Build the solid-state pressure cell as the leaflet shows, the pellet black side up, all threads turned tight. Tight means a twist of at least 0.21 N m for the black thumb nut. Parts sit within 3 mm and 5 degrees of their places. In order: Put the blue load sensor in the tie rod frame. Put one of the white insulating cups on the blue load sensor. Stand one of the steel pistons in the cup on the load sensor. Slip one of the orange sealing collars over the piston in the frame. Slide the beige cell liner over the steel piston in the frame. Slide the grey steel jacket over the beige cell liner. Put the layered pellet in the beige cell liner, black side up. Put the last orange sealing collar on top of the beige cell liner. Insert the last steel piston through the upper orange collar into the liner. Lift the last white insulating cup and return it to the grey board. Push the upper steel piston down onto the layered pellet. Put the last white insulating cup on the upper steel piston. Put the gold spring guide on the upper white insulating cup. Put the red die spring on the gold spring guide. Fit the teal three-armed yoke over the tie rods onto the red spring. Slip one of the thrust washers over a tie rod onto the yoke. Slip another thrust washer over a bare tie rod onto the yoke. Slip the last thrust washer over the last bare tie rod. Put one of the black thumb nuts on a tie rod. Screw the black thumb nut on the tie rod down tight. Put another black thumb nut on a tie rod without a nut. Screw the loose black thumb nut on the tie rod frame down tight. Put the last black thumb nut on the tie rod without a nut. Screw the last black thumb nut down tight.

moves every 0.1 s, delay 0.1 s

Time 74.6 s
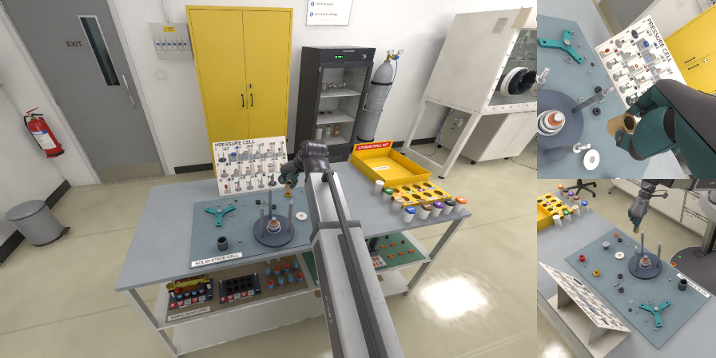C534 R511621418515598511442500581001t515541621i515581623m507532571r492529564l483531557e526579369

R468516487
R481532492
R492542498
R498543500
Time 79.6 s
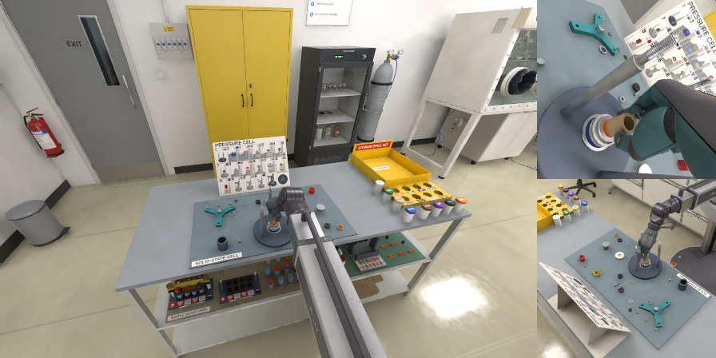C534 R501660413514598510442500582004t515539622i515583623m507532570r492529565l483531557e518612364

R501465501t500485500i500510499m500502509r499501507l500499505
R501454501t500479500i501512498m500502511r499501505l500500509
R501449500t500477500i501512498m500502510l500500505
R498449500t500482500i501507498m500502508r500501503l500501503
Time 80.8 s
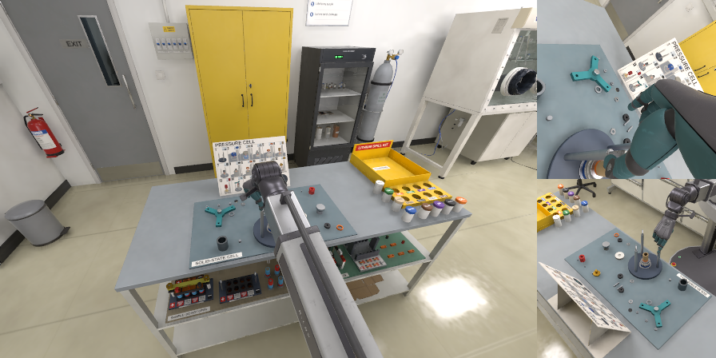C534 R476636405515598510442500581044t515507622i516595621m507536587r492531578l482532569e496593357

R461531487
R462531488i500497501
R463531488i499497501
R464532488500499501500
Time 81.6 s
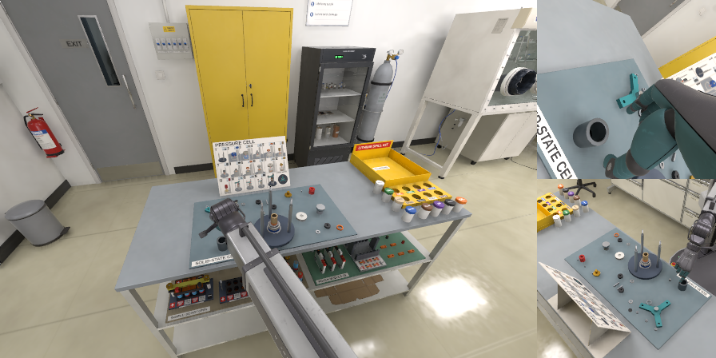C534 R446664394514598510441500581040t515507622i516589622m507536587r492531579l482532571e472616349

R499511500
hold
R501500500
hold
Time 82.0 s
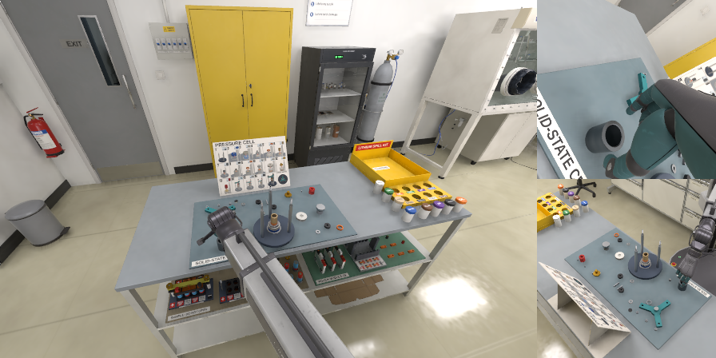C534 R445668394514598511441500581040t515507622i515588622m507536587r492531579l482532571e472619348

R501501501t500499500i500491501
R501506502t500502500i500488501
R501511502t500503500
R501513502
R501512501t500503500i500497500
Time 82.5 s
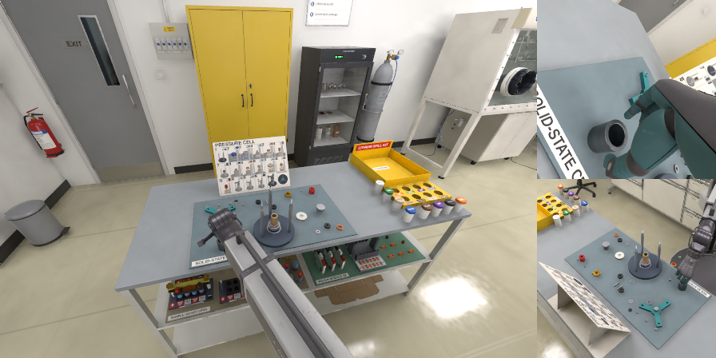C534 R445671394514598510441500581032t515509622i515577623m507536587r492531579l482532571e472622349

R501509501i500494500
R501506501t500503500i500493500
R501503501t500505500i500493500
Rt500506500i500497500
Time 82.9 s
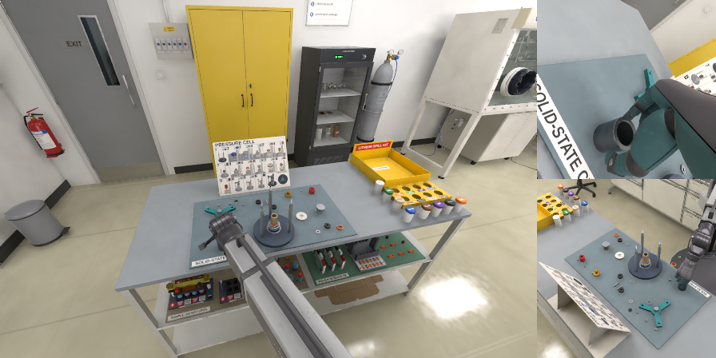C534 R445675395514598511441500581026t515513622i515571623m507536587r492531579l482532571e472625349

Rt500505500i500498500
Rt500502499i500494499
Rt500508498i501487498m500499498r500500497l501500498
Rt501515497i503481497m500498496r500499496l501499496
Rt501518496i503481496l502499496
Rt501519496i503481496m500498496r500499496l502499496
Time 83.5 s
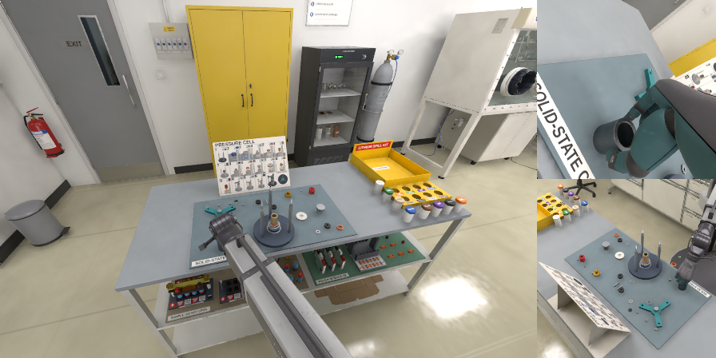C534 R445675395514598510441500581022t515515622i515568623m507535584r492531576l482532568e472625349

Rm500498496r500499496l502499496
Rt501518496m500498496r500499496l501499496
Rm500499496r500499496l501499496
Rm500499496r500499496l500500497
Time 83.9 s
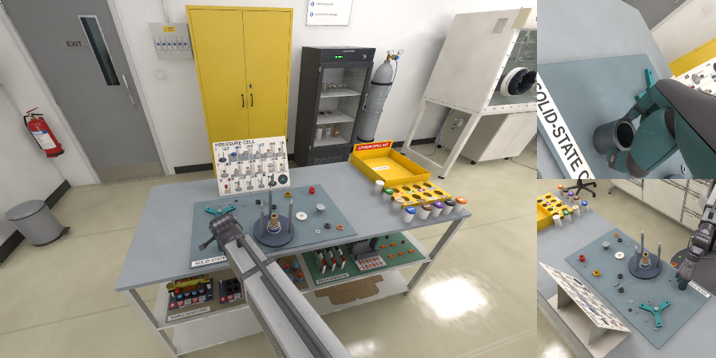C534 R445675395514598510441500581020t515515622i516568623m507532579r492529572l484530562e472625349

R501498501m500499496r500499496l500500497
R501488501m500499496r500499496
R501475501m500499496r500499496l500500498
R501461500
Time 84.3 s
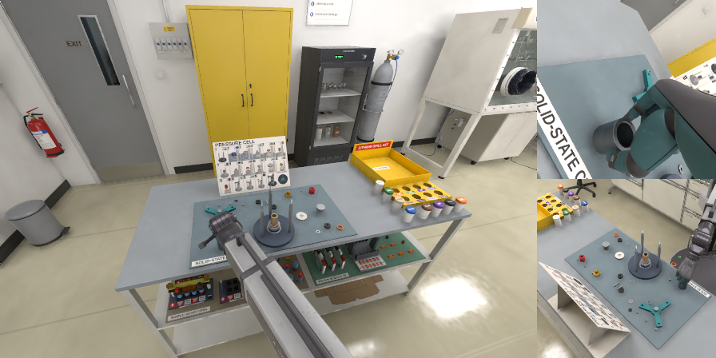C534 R445668394514598510441500581019t516515622i516568623m507531574r492528567l483530558e472620349

R502451500m500500497r500500497l500501499
R506446503
R512449506
R522454510m500501498r500500497
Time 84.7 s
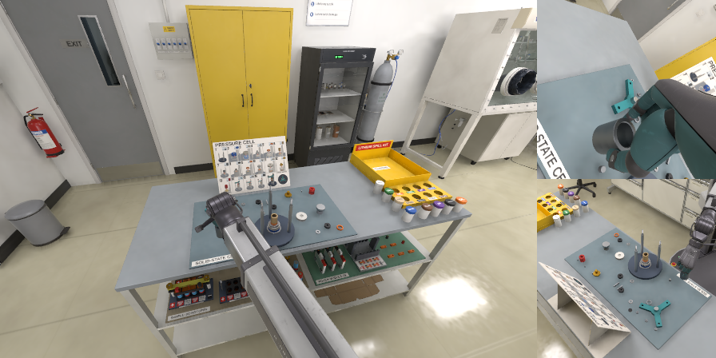C534 R448646396514598511441500581020t516515622i516568623m507531572r492528566l483531557e474602350

R531460514
R536462516
R537464516
R538467517
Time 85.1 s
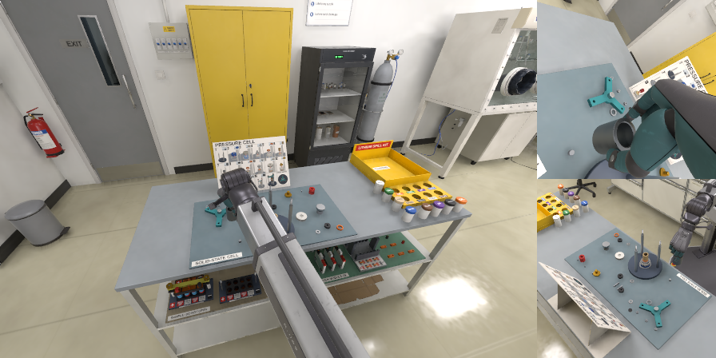C534 R461631402514599510441500581020t516515622i516568623m507532570r492528565l483531557e486589355

R541469518
R543472519
R544475519
R546483520500501499500
